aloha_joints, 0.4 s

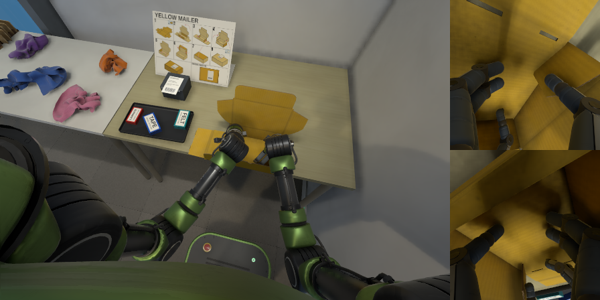R joints -22 3 102 -19 -70 -128, 533 -48 21, 7 24 -97, -91 41 4, 54, tips 0 -37 145, 12 35 146, -12 35 147. L joints -25 -1 105 -35 -56 -126, 560 66 44, 35 -10 -93, 90 33 30, 53, tips 0 35 146, 12 -35 146, -12 -35 147. Torso joints 558. Base. Camera 96 15 806, 47 12 -87, 24 -97 0
[-0.431, -0.017, 1.836, -0.607, -0.977, -2.194, 0.42, 0.000, 0.035, 0.146, 0.012, -0.035, 0.146, -0.012, -0.035, 0.147, -0.380, 0.060, 1.774, -0.337, -1.217, -2.230, 0.43, 0.000, -0.037, 0.145, 0.012, 0.035, 0.146, -0.012, 0.035, 0.147, 0.558, 0.000, 0.000, 0.000]

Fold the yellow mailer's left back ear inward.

[-0.219, -0.063, 1.996, -0.202, -1.097, -2.457, 0.44, 0.000, 0.037, 0.146, 0.012, -0.035, 0.146, -0.012, -0.036, 0.146, -0.381, 0.052, 1.762, -0.340, -1.203, -2.222, 0.43, 0.000, -0.034, 0.146, 0.012, 0.040, 0.148, -0.012, 0.035, 0.147, 0.558, 0.000, 0.000, 0.000]
